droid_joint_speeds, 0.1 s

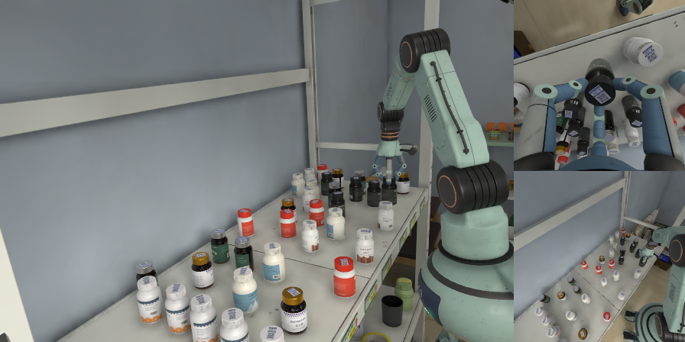R joints 82 23 107 9 50 -105, 57 -464 157, 0 0 -100, 96 28 0, 39, tips 0 -27 146, 25 15 145, -23 13 145. Torso joints 291. Base. Camera 393 895 601, 11 -96 -27, -99 -9 -8

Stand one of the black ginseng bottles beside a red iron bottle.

[-0.25, -0.27, -0.23, -0.05, 0.46, 0.34, 0.83, 0.000, 0.000, 0.000, 0.000, 0.000, 0.000, 0.000, 0.000, 0.000, 0.000, 0.000, 0.000, 0.00]
